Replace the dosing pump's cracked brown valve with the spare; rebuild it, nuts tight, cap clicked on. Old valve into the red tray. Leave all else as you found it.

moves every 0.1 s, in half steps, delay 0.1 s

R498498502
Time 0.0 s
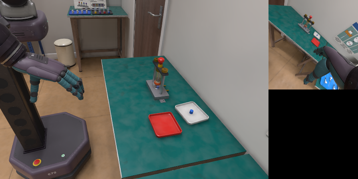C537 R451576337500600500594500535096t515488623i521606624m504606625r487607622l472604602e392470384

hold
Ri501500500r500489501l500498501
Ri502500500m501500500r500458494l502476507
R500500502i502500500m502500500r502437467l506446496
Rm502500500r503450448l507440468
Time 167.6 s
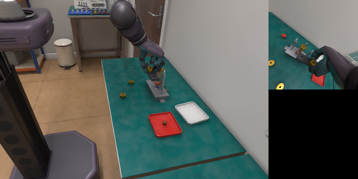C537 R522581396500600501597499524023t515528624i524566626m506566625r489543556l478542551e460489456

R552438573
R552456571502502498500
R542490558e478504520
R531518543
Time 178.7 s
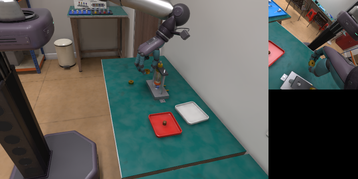C537 R519586399501600501413501450019t515528624i524562626m506563625r490542556l478542551e465522456

R551464503498348500500
R551464503498348500500
R553466503498348498500
R555472502498348498500
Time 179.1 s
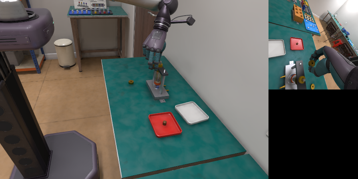C537 R527581399499600502478501403019t515528624i524562626m506563625r490542556l478542551e453520467

R552482501498352496500e474310499
R542498500498368496500e510250445
R532516503500388496500e530260418
R521518512500420496500e525342427
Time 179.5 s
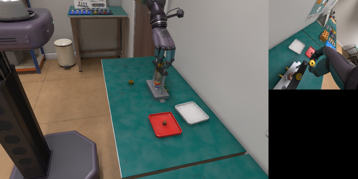C537 R535580398498600500547501412019t515529624i524562626m506563625r490542556l478542551e452491463

R509512513500456496500e510430461
hold
hold
hold
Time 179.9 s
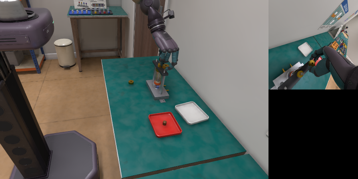C537 R536582400499600500563500423019t515528624i524562626m506563625r490542556l478542551e453482459

hold
R498502496
R495504494
R495510494
R496512496
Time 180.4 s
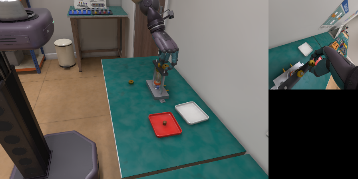C537 R536583400500600500563500423019t515528624i524562626m506563625r490542556l478542551e454482458

R498512498
R498510498
hold
hold
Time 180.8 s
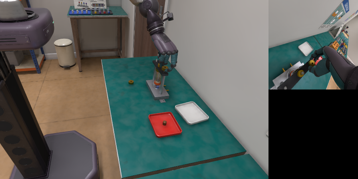C537 R536584400500600500563500423019t515528624i524562626m506563625r490542556l478542551e454483458

hold
hold
R498504498
R500506498500508500500
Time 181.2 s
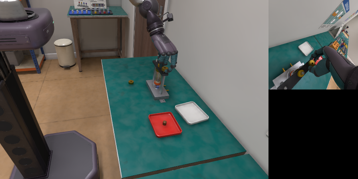C537 R536585400500600500563500423019t515529624i524562626m506563625r490542556l478542551e454483458

R500506498500544500500
R500504498502588500500
R498500498500622500500
R498500498500640500500
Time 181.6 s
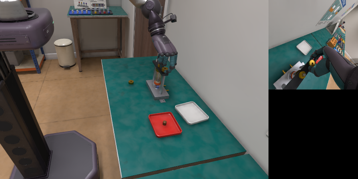C537 R536586400500600501541501409018t515528624i524561625m506562625r490542556l478542551e454497464

R498500498498646500500
R498500498498648500500
R498500498498650502500
R498500498500650502500
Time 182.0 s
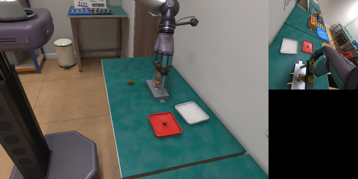C537 R536586400501600500465501406018t513529624i524561625m506563625r490542556l478542551e465510456

R498500498500650502500
R496500498502650502500
R498500498502650502500
R498500498504650502500t505517495i498490497r500501499
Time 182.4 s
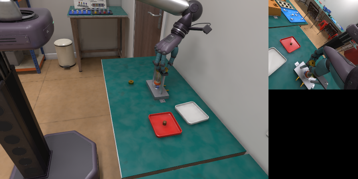C537 R536586400501600499408501460018t514529624i524562625m506563625r490542556l478542551e479512436

R498500496504650502500e545474387
R498498498504650500500
R500498498502650500500
R500500498502650500500
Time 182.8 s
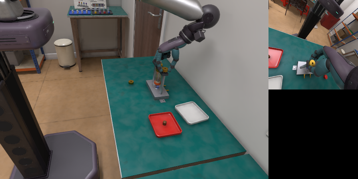C537 R536586400501600499407501538018t515529624i524562625m506563625r490543556l478542551e484507422

R500500498502650500500
R500500498504650500500
R500498496502650500500
R500498496502650500500
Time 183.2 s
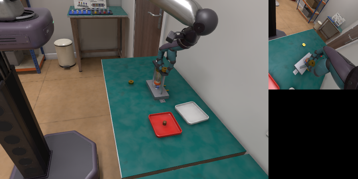C537 R536586400500600499453501588018t515529624i525562626m506563625r490543556l478542551e484501421

R498498496502650500500
R498500496500650498500
R498498496500650498500
R498498496500650498500
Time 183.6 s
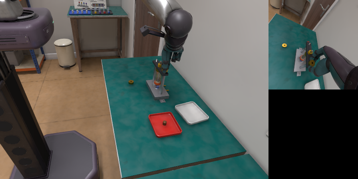C537 R536586400500600500542500591018t516529624i525562626m506562625r490543556l478542551e477486429

R498498496500648500500t502517495m500494498
R498500496500648500500e427460590
R496498496500648500500
R496498498498640498500t501513497i498492498m500496499
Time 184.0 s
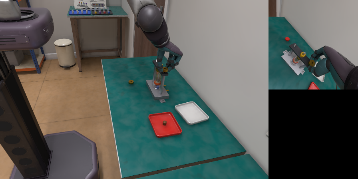C537 R536586400499600501594501533018t516529624i525562626m506562625r490543556l478542551e467479442

R496498498498604498500t500504499i499497499m500499499
R498498498498560498500t501499500i500501500m500501500
Rt501496500i500503500m500502500
Rt501495500i500504500m500504500
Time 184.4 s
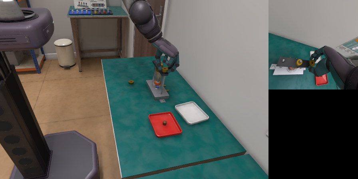C537 R536586400500600501598500481021t515528624i525564626m507564625r490543556l478542551e461475446

Rt500494500i499508499m500506499r500498504l501498503
Rt499498500i499506499m500505500r500499503l500499503
Ri499503499r500498506l501498505
R498498498l500499503
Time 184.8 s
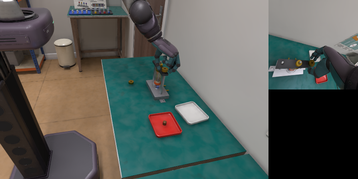C537 R536586400500600500597500478033t516523624i524571625m507570625r490541559l478541554e460474446

R498488498i500499500e496496500
R498480498500492500500r500500502l500500502
R500480498500454500500r500500502
R500488498500408500500r500500502
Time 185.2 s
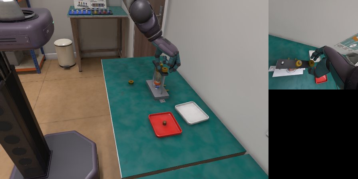C537 R536584400500600500598500479032t515523624i524571625m507571625r490540563l478539557e460474446

R500494496500372500500r500500502l501500502
R500496496502354498500r500500502e575538424
R498496496502348498500
R496498496502346500500
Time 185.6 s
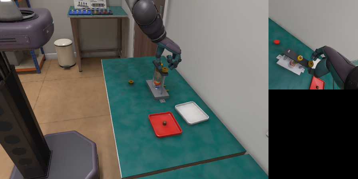C537 R536583400499600499594501534032t515523624i524570625m507571625r490540565l479539559e467477440

R496498496502344500500
R496500496502344502500
R495500494502344502500
R495500494502346502500
